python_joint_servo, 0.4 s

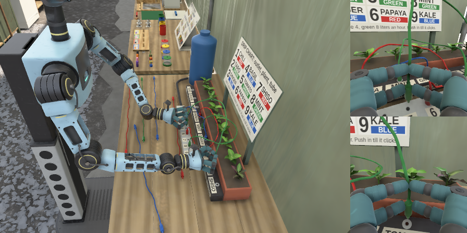R joints 9 10 -7 71 -3 10 102, 653 -247 106, 99 10 -2, 10 -99 3, 0, tips 19 -7 109, 19 8 109, -19 11 108, -19 -12 108. L joints 36 23 -86 80 112 53 29, 567 11 108, 96 -29 0, -29 -96 -1, 0, tips 19 6 108, 19 -7 109, -19 -12 108, -19 12 108. Torso joints 790. Base. Camera 376 -958 926, 9 77 -63, 100 -9 3
right.servo_j([0.152, 0.177, -0.123, 1.248, -0.047, 0.173, 1.774])
right.gripper.move(0.000)
right.move_thumb(0.019, -0.007, 0.109)
right.move_index(0.019, 0.008, 0.109)
right.move_middle(-0.019, 0.011, 0.108)
right.move_ring(-0.019, -0.012, 0.108)
left.servo_j([0.627, 0.399, -1.494, 1.403, 1.962, 0.921, 0.505])
left.gripper.move(0.000)
left.move_thumb(0.019, 0.006, 0.108)
left.move_index(0.019, -0.007, 0.109)
left.move_middle(-0.019, -0.012, 0.108)
left.move_ring(-0.019, 0.012, 0.108)
torso.move(0.790)
base.move(0.000, 0.000, 0.000)

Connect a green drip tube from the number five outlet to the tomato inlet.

right.servo_j([0.160, 0.171, -0.121, 1.216, -0.047, 0.193, 1.768])
right.move_thumb(0.019, -0.002, 0.105)
right.move_index(0.019, 0.000, 0.103)
right.move_middle(-0.019, 0.004, 0.104)
right.move_ring(-0.019, -0.004, 0.104)
left.servo_j([0.620, 0.386, -1.496, 1.373, 1.945, 0.919, 0.526])
left.move_thumb(0.019, 0.001, 0.105)
left.move_index(0.019, 0.001, 0.103)
left.move_middle(-0.019, -0.005, 0.104)
left.move_ring(-0.019, 0.005, 0.104)
